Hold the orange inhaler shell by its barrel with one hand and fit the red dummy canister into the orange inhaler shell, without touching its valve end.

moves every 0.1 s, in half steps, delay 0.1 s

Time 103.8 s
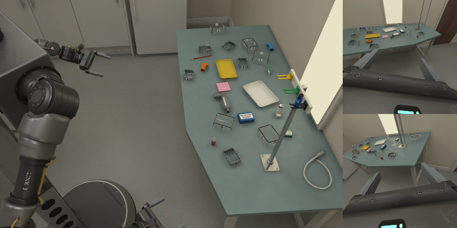C548 R491748352573537557559507420110e385689314 L403744554594529482475523406110e288687547

hold
B503500499
B510500496
B519500493
B529500489
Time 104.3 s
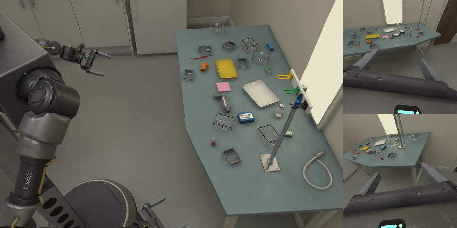C548 R493748353574537556558507419110e387689316 L407743556594529481474523406110e292687550

B538499485
B547499481
B554499479
B560499478
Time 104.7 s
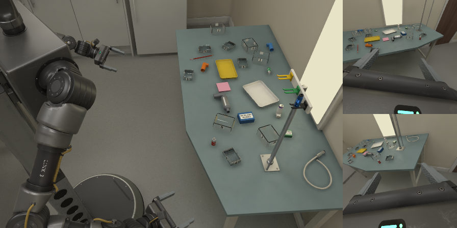C548 R503748359577537552554507416110e395689327 L428744566593529476469523408110e313687566

B565499475
R502500500 L504502501 B568498474
B571498473
B571498473
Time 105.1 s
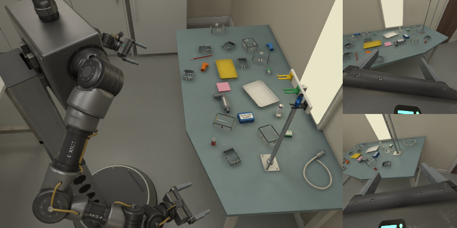C548 R520748366580537546547507412110e409689343 L461744579591529469462523410110e346687587

B571498474
B568498474
B565499476
B560499478
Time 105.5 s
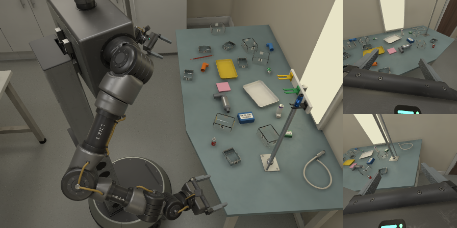C548 R537748373584537540541507409110e425689358 L495744590588529462455523413110e380687606

B553499479
B546499482
B537499487
R496500497 L494496497 B529500490
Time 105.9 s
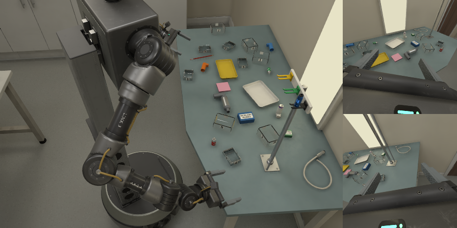C548 R550748377586537535536507407110e437689368 L519744595586529458451523416110e405687618

B518500494
B509500496
hold
hold
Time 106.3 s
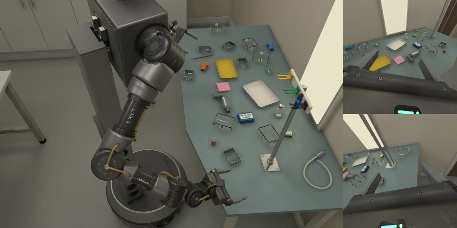C548 R553748378586537534534507406110e440689370 L525744597585529457450523417110e411687621

hold
hold
hold
hold
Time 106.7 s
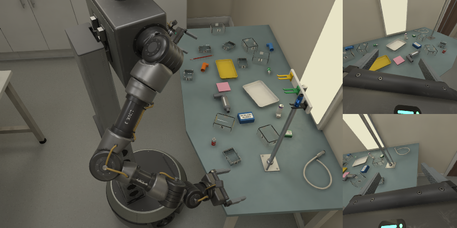C548 R553748377586537534534507406110e440689370 L524744596585529457450523417110e411687621

hold
Re498504500 Le498502502
Re494506497 Le495506505
R500498500e492510497 L500498500e495508507
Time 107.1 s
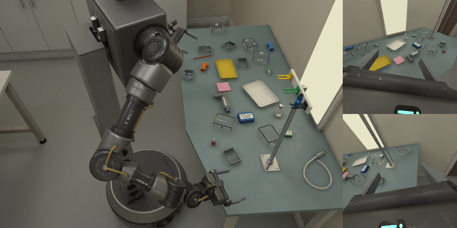C548 R552748377586537534534507406110e439690370 L524744596585529457450523417110e411687621

Re493510495 Le493508507
Re492512497 Le493510507
Re491514495 Le493514509
Re491518495 Le492516511
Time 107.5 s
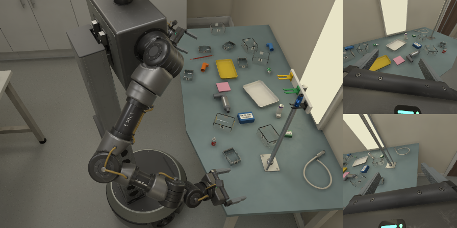C548 R552748377586537534534507406110e438692369 L524744596585529457450523417110e410689623

Re489518492 Le492516511
Re489520492 Le492516511
Re489522492 Le492518511
Re489524492 Le492520513
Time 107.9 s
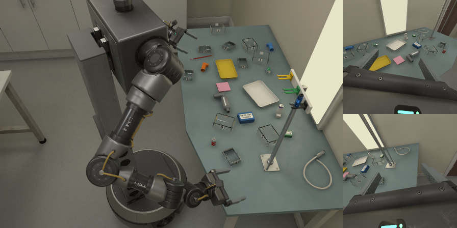C548 R552748377586537534534507406110e436696368 L524744596585529457450523417110e408693625

R500498500e489524490 Le492522513
Re489524490 Le492522513
Re489524490 Le492522511
Re491522491 Le492522511
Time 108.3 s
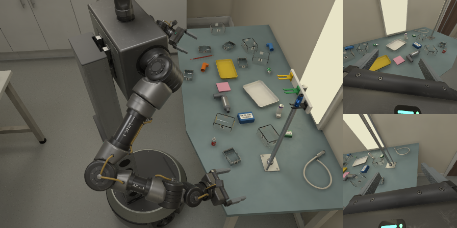C548 R552748377586538534534507406110e434701366 L524744596585529457450523417110e406697627

Re491522491 Le492520511
Re492520489 Le494520511
Re493522491 Le494520511
Re493528495 Le495522509
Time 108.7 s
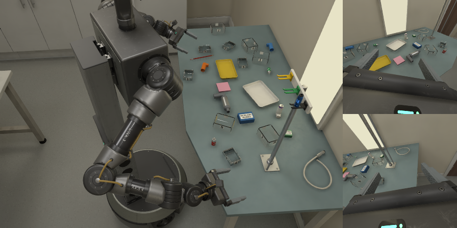C548 R552748377586538534534507406110e432705364 L524744596585529457450523417110e405701629

Re494536501 Le495522509
Re493542503 Le495522509
Re494542501 Le495522509
Re496542499 Le496522510
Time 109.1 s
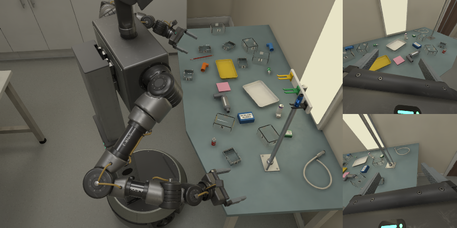C548 R553748377586537534534507406110e431712364 L524744596585529457450523417110e404705631

Re496540497 Le497522508
R500502500e498536500 L500500500e497520506
Re500532500 Le497518504
Re500526500 Le497514504
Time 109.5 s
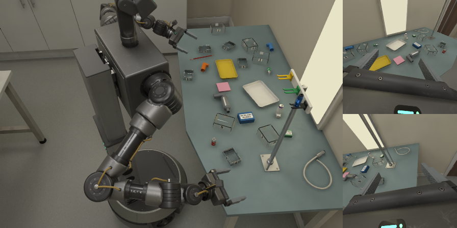C548 R552748377586537534534507406110e430719364 L524743596585529457450523417110e403709632

Re500524498 Le499512504
Re500520498 L500502500e499512504
Le500510502
hold
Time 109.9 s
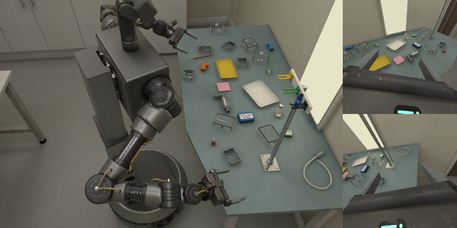C548 R552748377586537534534507406110e430723363 L524744596585529457450523417110e403712633

Re500510500 Le500504502
hold
hold
hold
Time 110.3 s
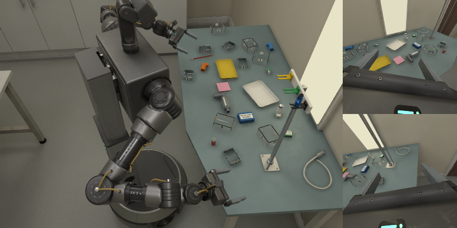C548 R552748377586537534534507406110e430725363 L524744596585529457450523417110e403712633

hold
R491520545498492502500e503540523 L530534505505508519500
R482540590495482503460e509582548 L559564509513516536460
R478552618493476505460e518608566 L573580511524526544460
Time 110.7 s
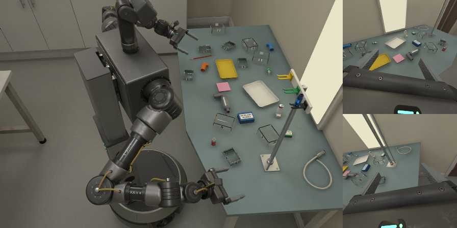C548 R550751385584538538539506408110e431732367 L529749597579539454443520420110e412717634

R480552618493476505460e526602567 L563580512533534546460
R478554616493474505460e524580554 L547572511542540541500
R476556614493472505460e520554540 L535564511547542536460
R477558612493470505473e513516508 L524560514552542530472
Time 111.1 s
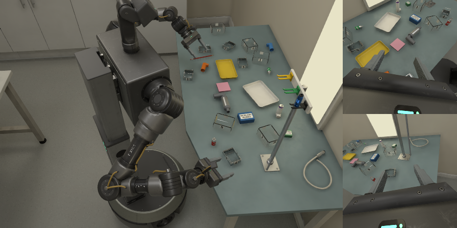C548 R546762408575543550554503416059e435748379 L540764599552570451421519442070e442717634

R478560614493468505500e514498486 L522558516555542527500e626446485
R478564614493464505500e526510486 L517554519557540523500e612430483
R479566610495462503500 L515552521559538521500e605426478
R484570605495460503500 L513548522560534517500e593438472
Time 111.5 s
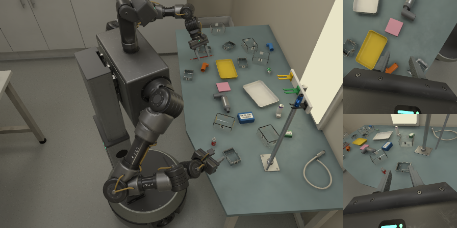C548 R542774431561547564572501430046e440752379 L544775603528591470405520474053e465705631

R486572601495458503500e569544499 L513544522560534515500e588442465
R491570586494456501500 L510542524561534513500e585452459
R494564568496460501500 L508540524563532512500e580460454
R499550544498472502500 L507538523565530510500e581470446
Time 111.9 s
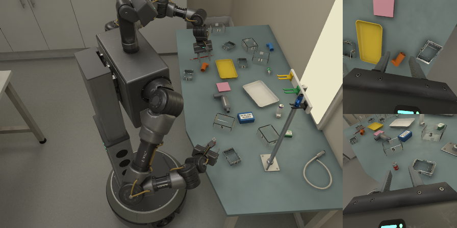C548 R540787448541549577588500453046e453760380 L546783608516599505401515505053e481696623

R500536528500482502500 L507536523566528508500e585478434
R500522514 L505532523566524508500e582492430
R501510506 L503526519560520507500
L500520510540514504500
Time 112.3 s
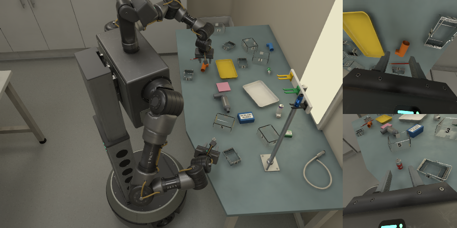C548 R540793452534550580592500460046e458763380 L547789613514589544403503526053e497693611

L500512502
hold
L498504500
hold
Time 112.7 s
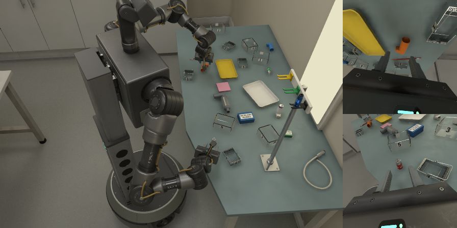C548 R540793452534550580592500460046e458763380 L547791613515585550404500529053e499695608

hold
hold
hold
R503524517 L494526511
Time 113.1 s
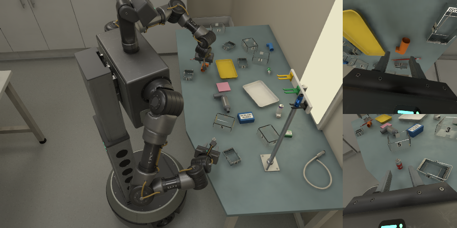C548 R540793452534550580592500460046e458763380 L547791613515585550404500529053e499695608

R509548536 L490550523
R515556549 L491564531
R516550551 L497560532
R516540543 L502550527
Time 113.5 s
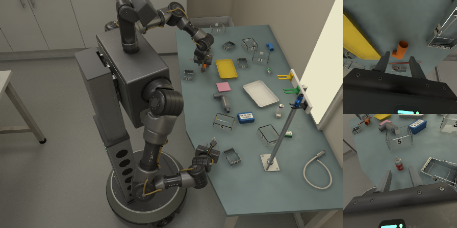C548 R543802460534550580592500460046e460769389 L546801618515585550404500528053e497702609

R513530536 L503536521
R512520526 L504526515
R509514522 L502520510
R508510515 L501516508
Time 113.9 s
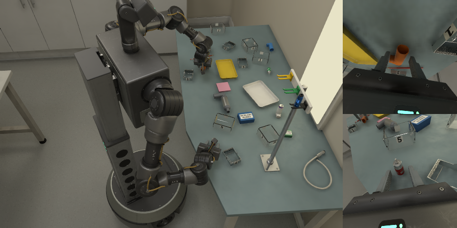C548 R545807466534550580592500460046e462772395 L547808622515585550404500529053e497706608

R504508511 L501510506
hold
hold
L500500500
R500500500500500500460 L500500500500500500460
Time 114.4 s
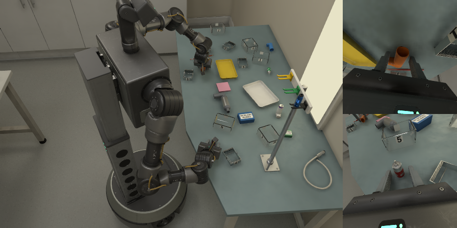C548 R546808468534550580592500460046e463773396 L547809622515585550404500529053e496707608

R500500500500500500460 L500500500500500500460
R500500500500500500460 L500500500500500500460
R500500500500500500472 L500500500500500500460
L500500500500500500466
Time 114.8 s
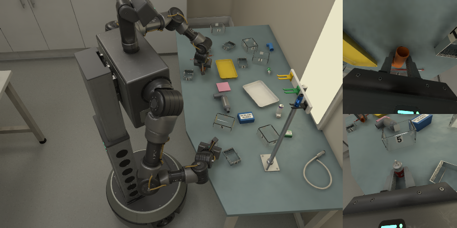C548 R546808468534550580592500460022e463773396 L547809622515585550404500529028e496707608

hold
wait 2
R500470502 L500480498
R501438504502500502500e510498487 L500456498
R504410511512504516500 L501430494497496493500
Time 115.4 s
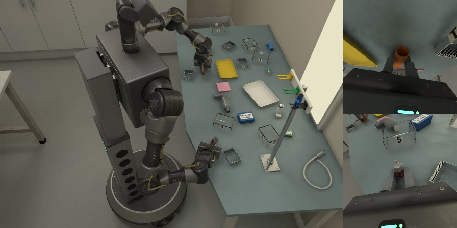C548 R546805468534550580592501460022e464772395 L547807622515585550404500529028e496704609

R505400521528510531500 L502420488494490487500
R506396529538512544500 L505412479488482476500
R508398538540512553500 L509410471483476467500
R511402544542510557500 L508412463478472462500
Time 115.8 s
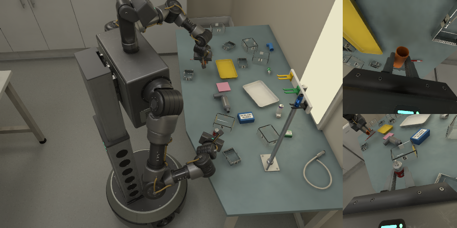C548 R547785472530542586586528457022e474772390 L547791619521586547403513520028e491694616

R514404551541508559500 L509414455476472462500
R514410553539506561500 L508422447473472463500
R517412557537504562500e581512527 L511428441471472463500
R519418562535502562500e581514539 L512438435469472465500
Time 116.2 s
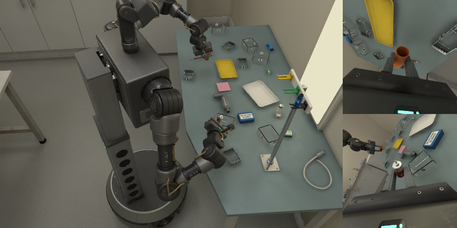C548 R550767482520528594563569466022e490774391 L549774610536586537408539497028e484687622

R520420566535500562500e579514549 L513442431467472465500
R520426570533496564500e577510554 L513450427465472466500
R521430572530494565500e573508564 L514454425464472468500
R523434574528492567500e570506572 L514458421462472470500
